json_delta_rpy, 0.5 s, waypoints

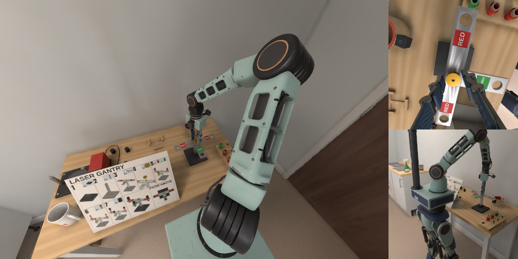R 463 -96 183, 0 1 -100, -89 -45 0, 38. Base. Camera -5 104 783, 65 -27 -71, -38 -93 0

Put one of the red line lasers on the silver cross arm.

{"arm": {"position": {"x": -12.2, "y": -16.6, "z": 30.0}, "grip": 0.49}, "base": {"forward": -0.6, "left": -0.2, "turn_left": 0.0}}
